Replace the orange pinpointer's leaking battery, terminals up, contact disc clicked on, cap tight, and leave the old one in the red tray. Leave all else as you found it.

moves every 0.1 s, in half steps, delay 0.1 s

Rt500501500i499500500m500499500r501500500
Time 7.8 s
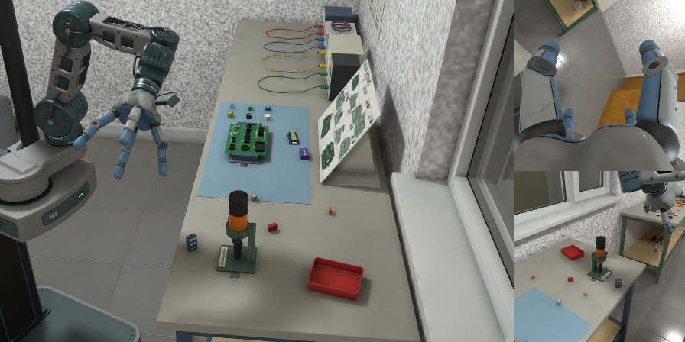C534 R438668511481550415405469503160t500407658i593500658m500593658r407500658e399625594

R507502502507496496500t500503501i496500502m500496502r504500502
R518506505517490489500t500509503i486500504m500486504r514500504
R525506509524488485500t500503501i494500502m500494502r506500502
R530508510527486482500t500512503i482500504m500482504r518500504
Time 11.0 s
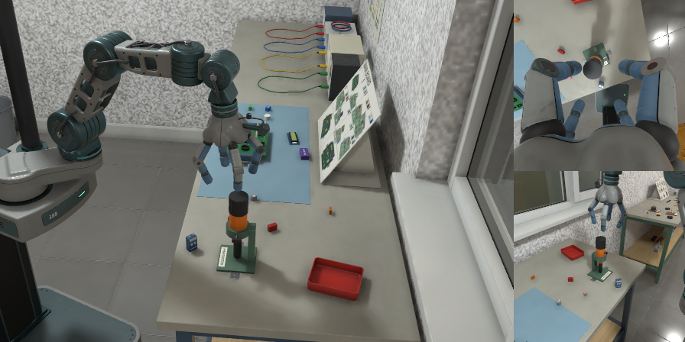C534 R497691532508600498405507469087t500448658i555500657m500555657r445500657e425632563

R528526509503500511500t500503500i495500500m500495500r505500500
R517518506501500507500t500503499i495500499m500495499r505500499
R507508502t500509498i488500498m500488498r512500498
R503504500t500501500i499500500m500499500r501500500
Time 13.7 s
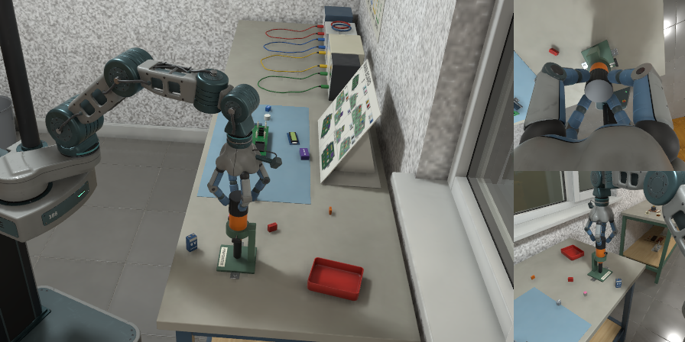C534 R501711535500600500405500469054t500463657i536500657m500536657r464500657e435643564

Rt500503500i495500499m500495499r505500499
Rt500513496i478500492m500478492r522500492
Rt500505500i495500500m500495500r506500500
Rt500501500i499500500m500499500r502500500
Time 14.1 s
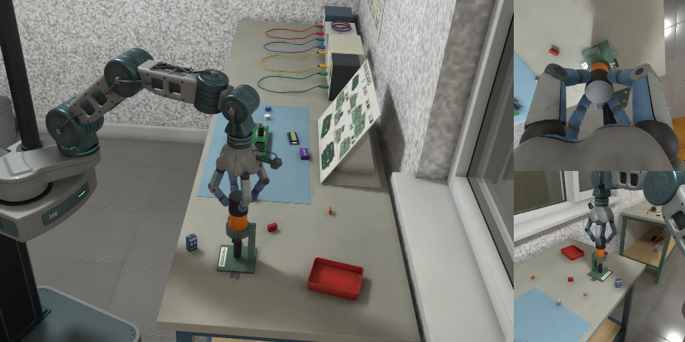C534 R501711535500600500405500469044t500468656i531500656m500531656r468500656e435643564

Rt500509496i485500494m500484494r516500494
Rt500519491i471500485m500470485r530500485
Rt500522490i466500482m500465482r535500481
hold
Rm500467482
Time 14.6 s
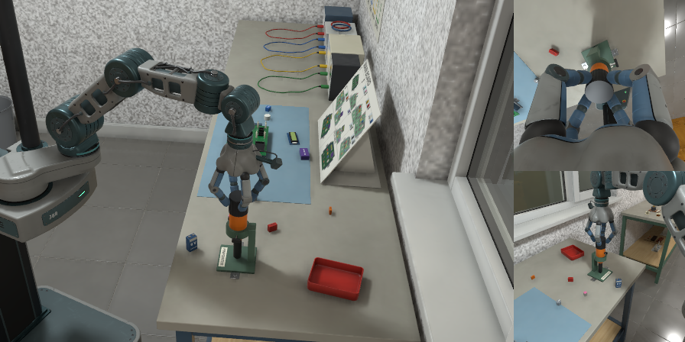C534 R501711535500600500405500469042t500469656i530500656m500531656r469500656e435643564

Ri468500483
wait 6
R500498500500452500500
R500498500500406500500
R500498500500388500500
R500498500500388500500
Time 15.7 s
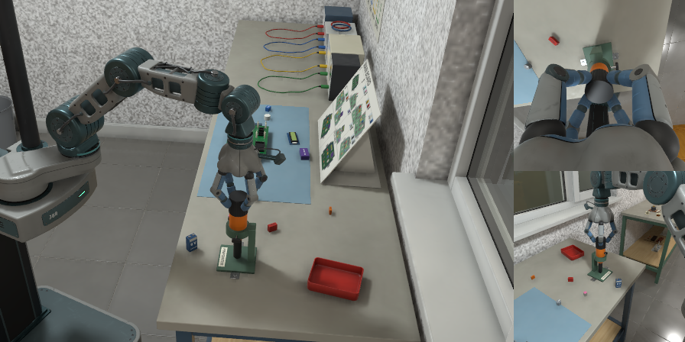C534 R501711535500600500420500440042t500469656i530500656m500531656r469500656e435642564

R500498500500388500500
R500498500500388500500e499498499
R500498500500388500500
R500498500500388500500
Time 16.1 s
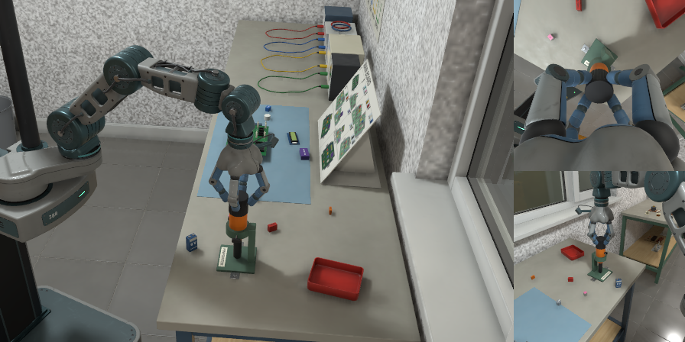C534 R501711535500600500500500400042t500469656i530500656m500531656r469500656e435641563

R500498500500388500500
R500498500500388500500
R499498499500388500500e499498499
R499498499500388500500
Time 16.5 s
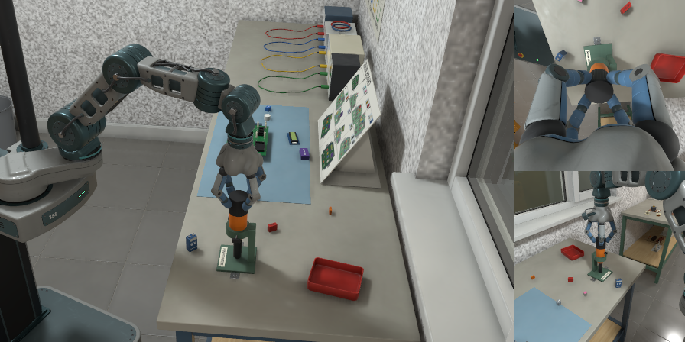C534 R501711535500600500574500432042t500469656i530500656m500531656r469500656e435639562

R500498500500388500500
R500498500500388500500
R499498499500390500500
R501498499500390500500
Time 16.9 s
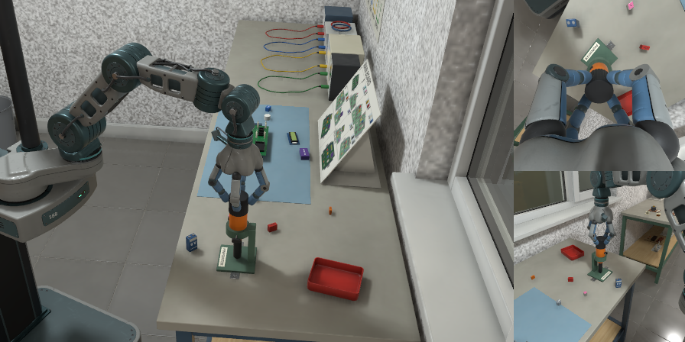C534 R501711535500600500600500508042t500469656i530500656m500531656r469500656e434638561

R501498499500388500500
R501498499500388500500e499498499
R501498499500388500500
R501498499500388500500
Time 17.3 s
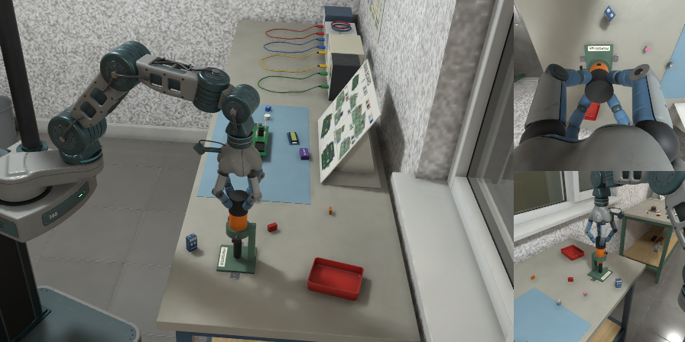C534 R501711535500600500569500572042t500469656i530500656m500531656r469500656e434637560

R501498499499388499500
R501498499499388499500
R501498499500388500500
R501498499500394500500t500515494i475500488m499474487r527500487e499498496
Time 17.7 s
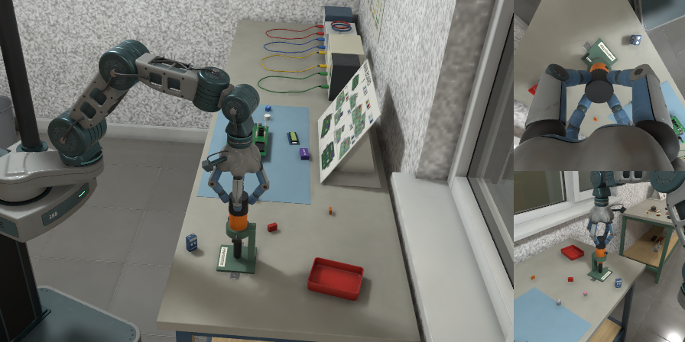C534 R501711535500600500494500600042t500469656i530500656m500531656r469500656e434635559

R501498499500420500500t500505498i491500497m500491497r509500497
R500498500500450500500t500499500i501500500m500501500r499500500
R500498500500474500500t500497500i503500500m500503500r497500500
Rt500496500i503500500m500503500r496500500
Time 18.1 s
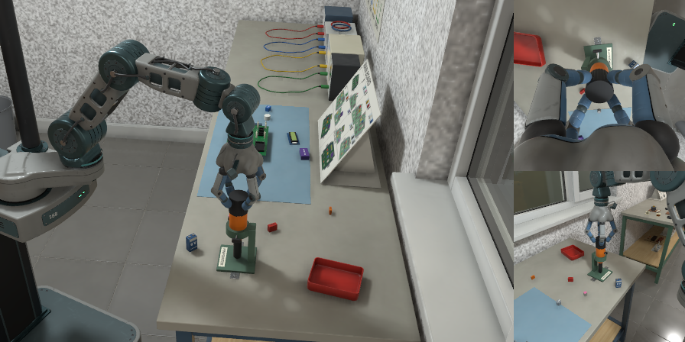C534 R501711535500600500438500579045t500468656i532500656m500532657r468500657e434635558

hold
Rt500499500
Rt500499500i503500500m500502500r498500500
Rt500498501m500503500r498500500
Rt500497502i503500501
R500502500t500497501i502500501m500502501r498500501
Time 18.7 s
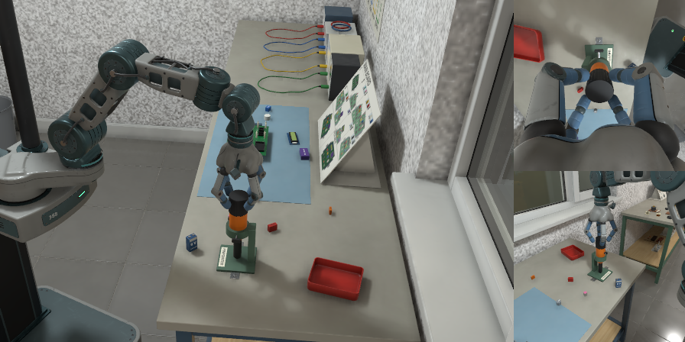C534 R501710535500600500435500576055t500463657i537500656m500537657r463500657e434635558

Ri502500501
hold
hold
R499500499500546500500
R499500499500594500500
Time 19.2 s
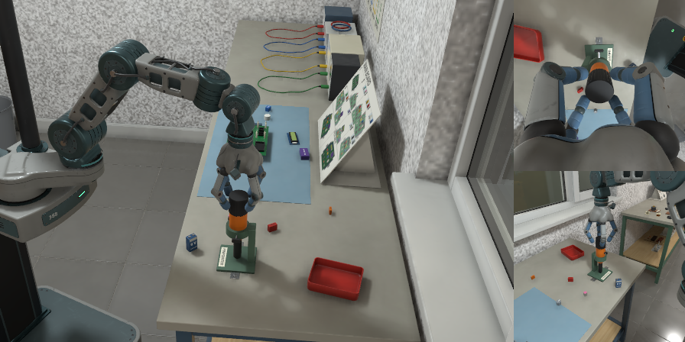C534 R501711535500600500435500576059t500461657i538500657m500539658r461500658e434635558

R500500500500612500500
R500500500500612500500
R500500500500612500500e503508511
R500500500500614500500
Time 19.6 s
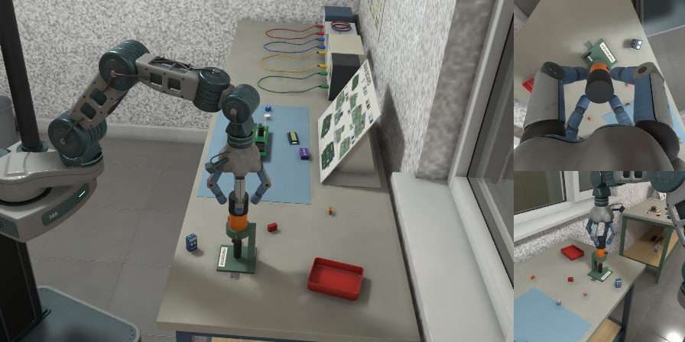C534 R501711535500600500504500600059t500461657i538500657m500539658r461500658e434636559

R499500501500614500500
R500500500500612500500
R500500497500612500500
R500500500500612500500
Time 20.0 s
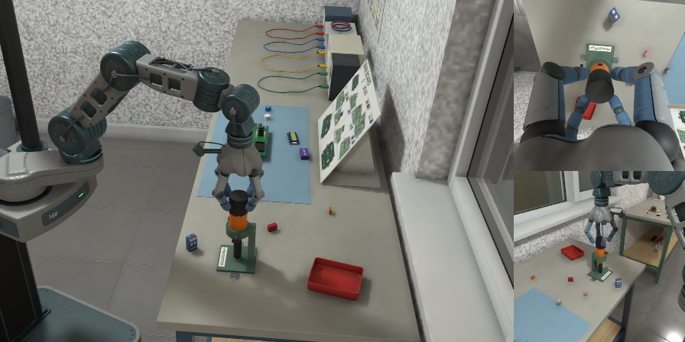C534 R501711535500600500583500555059t500461657i538500657m500539658r461500658e434637561

R500500500500612500500e501510507
R500500500500612500500
R499500501500612500500
R500500500500612500500
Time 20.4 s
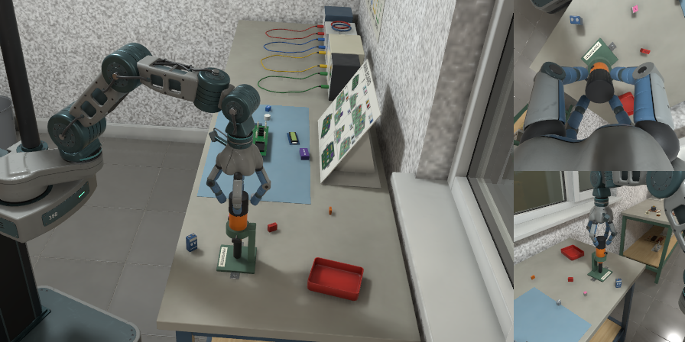C534 R501711535500600500597500475059t500461657i538500657m500539658r461500658e435639562

R500500500501612499500
R500500500501614499500
R499500499500614500500e501510507
R500500500500612500500
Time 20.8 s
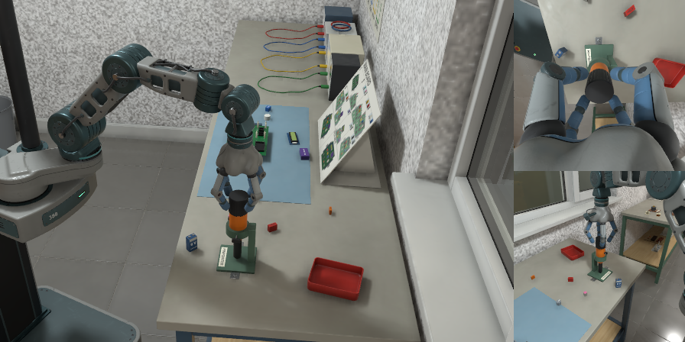C534 R501711535500600500556500417059t500461657i538500657m500539658r461500658e435639562

R500500500500612500500
R499500499500612500500
R499500499500612500500
R501500501500608500500t500505500i495500500m500494500r506500500
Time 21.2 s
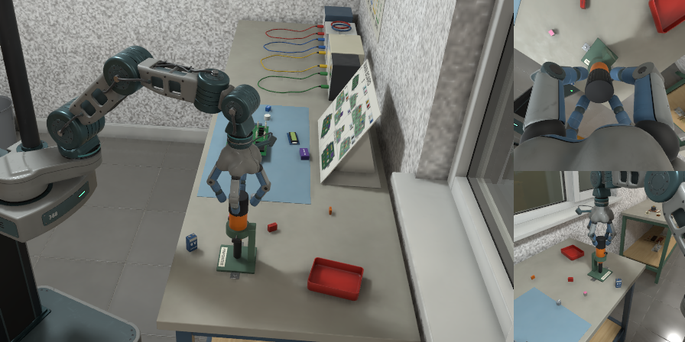C534 R501711535500600500466500406059t500461657i538500657m500539658r461500658e435641563

R500500500500582500500t500510500e501510504
R499500499500552500500t500507500i495500500m500494500r506500500
R500500500499524499500t500505500i495500500m500494500r506500500
Rt500501500i499500500m500498500r503500500
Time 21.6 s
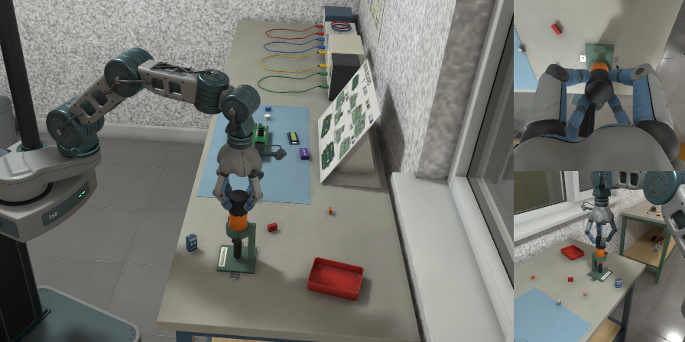C534 R501711535500600500425500434047t500468658i534500658m500533658r466500658e435642564

R500500497500500500500t500510496i486500494m500485494r514500494
Rt500519492i473500488m500472487r527500487
Rt500523489i466500483m500466482r533500483
R500498497500494500500t500524489i466500482m500465481r533500482
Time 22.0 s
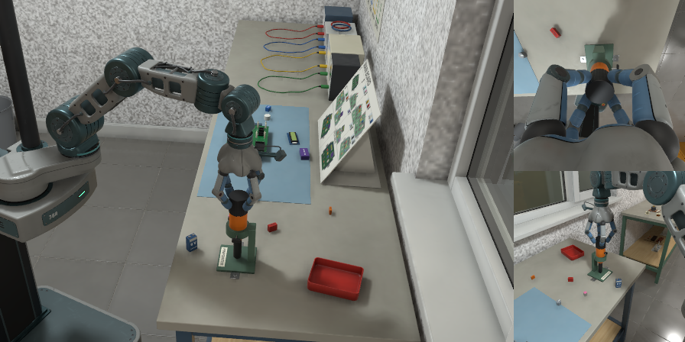C534 R501711535500600500423500437043t500469657i532500657m500531657r470500657e435642564

R501498499500454500500i466500481r533500481
R500498497500412500500t500524488i465500481m500465480r534500481
R500498497500390500500
R501498499500386500500
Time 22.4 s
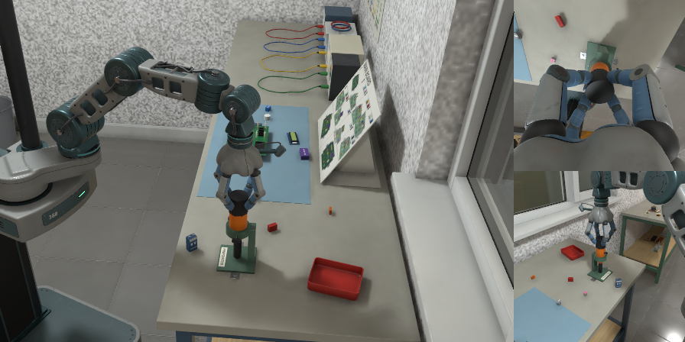C534 R501711535500600500455500411042t500470657i532500657m500531657r470500657e435641564

R501498499501384499500e496496496
R501498499501384499500
R501498499500386500500
R501498499500386500500
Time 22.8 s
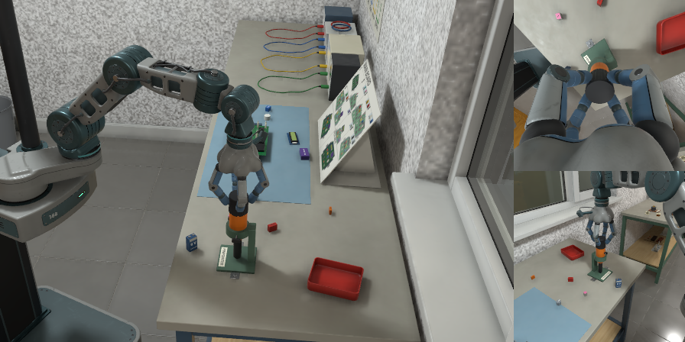C534 R501711535500600500527500404042t500470657i532500657m500531657r470500657e435640563

R500498500500386500500
R500498500500386500500
R500498500500386500500e501500499
R500498500500386500500
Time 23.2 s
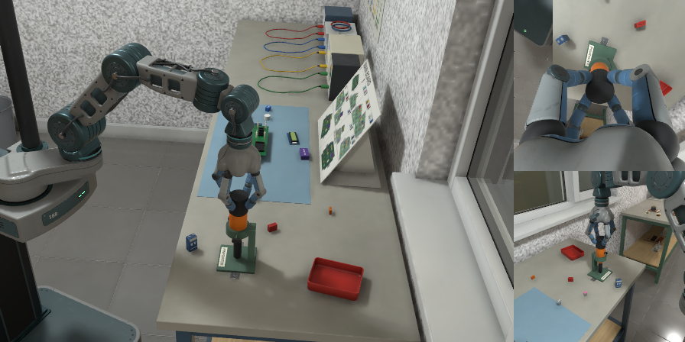C534 R501711535500600500589500455042t500470657i532500657m500531657r470500657e434638562

R500498500500388500500
R500498500499388501500
R499498501499386501500
R499498501500386500500
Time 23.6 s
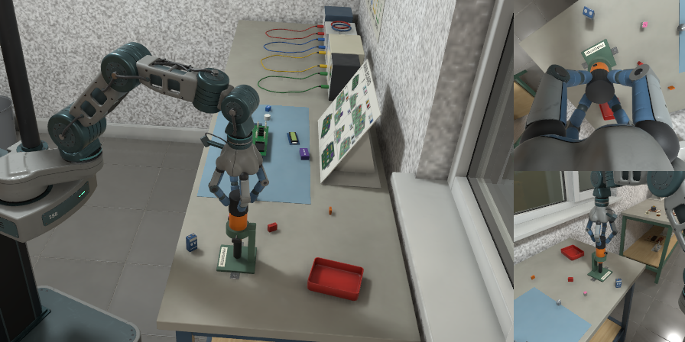C534 R501711535500600500593500536042t500470657i532500657m500531657r470500657e434638561

R499498501500388500500
R499498501499388501500t500523489m500464479
R499498501499388501500e501498499
R497498500500386500500
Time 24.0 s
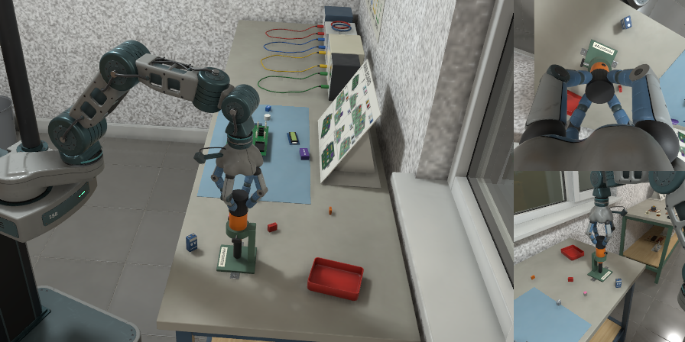C534 R501711535500600500536500593042t500470657i531500657m500531657r470500657e434636559

R497498500500386500500
R497498500500392500500t500518492i473500487m500472486r526500487
R497498500500418500500t500506498i490500497m500490497r509500497
R497498500500450500500t500499500i501500500m500501500r499500500
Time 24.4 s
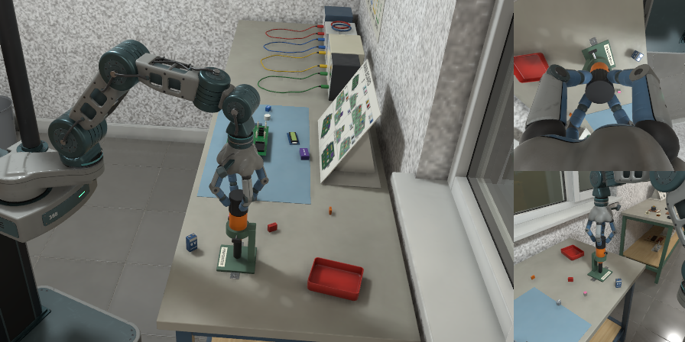C534 R501711535500600500455500590042t500470657i532500657m500531657r470500657e434635558

R499498499500476500500t500497500i503500500m500503500r497500500
Rt500496500i505500500m500505500r496500500
Rt500494500i507500500m500507500r493500500
Ri504500500m500505500
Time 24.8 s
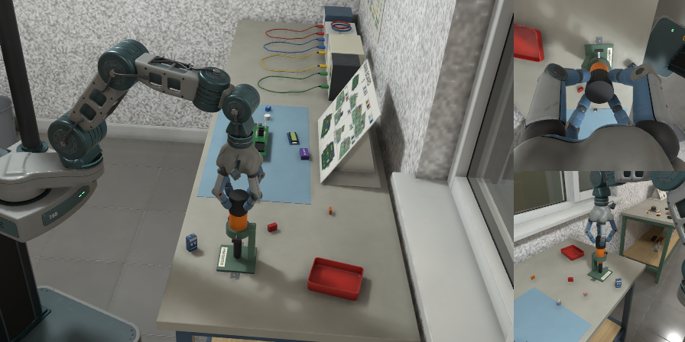C534 R501711535500600500435499576051t500465657i536500657m500535658r466500657e434635557

Rr496500500
R500500500500510500500r499500500
R500500500500550500500e500506511
R500500500500592500500
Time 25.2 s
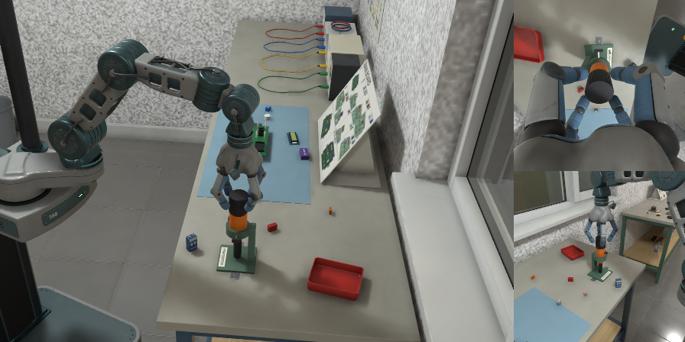C534 R501711535500600500438500578059t500461657i539500657m500539658r461500658e434635557

R500500503500610500500
R500500500500612500500
R499500499500612500500
R499500501500612500500
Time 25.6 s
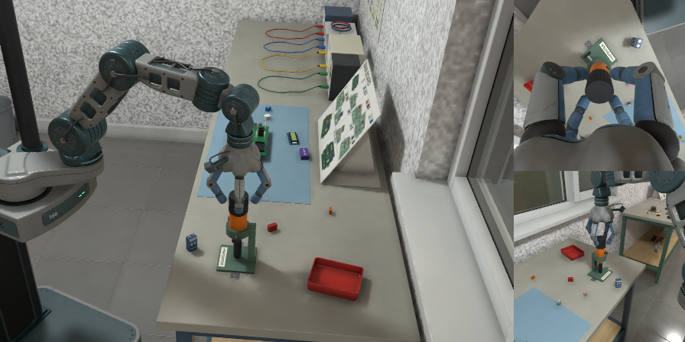C534 R501711535500600500517500599059t500461657i539500657m500539658r461500658e434636559

R500500500500614500500
R500500500501614501500e506512509
R500500500501612501500
R500500500500612500500
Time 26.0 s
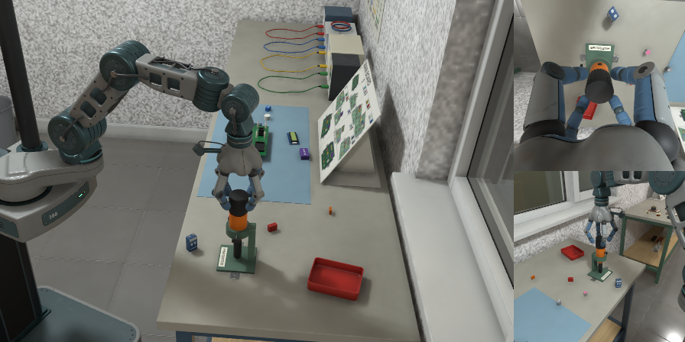C534 R501711535500600500579500562059t500461657i539500657m500539658r461500658e434637561

R499500499500612500500
R499500499500612500500
R500500500500612500500
R500500500500612500500e503510506
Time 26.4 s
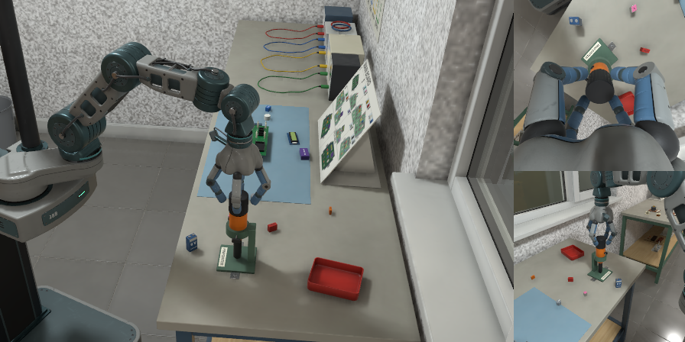C534 R501711535500600500599500484059t500461657i539500657m500539658r461500658e434638562

R500500500500614500500
R500500500500614500500
R501500499500612500500
R500500497500612500500
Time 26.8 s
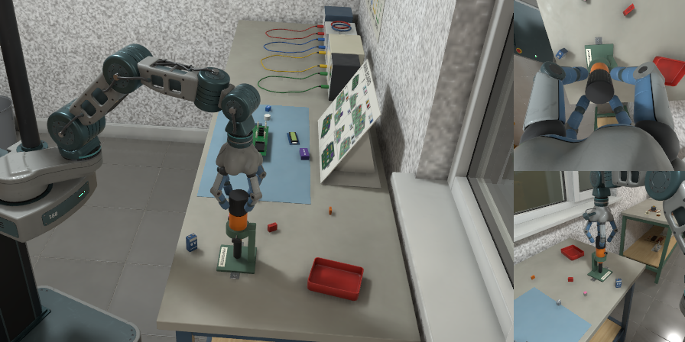C534 R501711535500600500545500410059t500461657i539500657m500539658r461500658e435640563

R500498500500612500500
R499500501500612500500
R500500500499612499500e498510510
R500500500499606499500t500506500i494500500m500493500r507500500
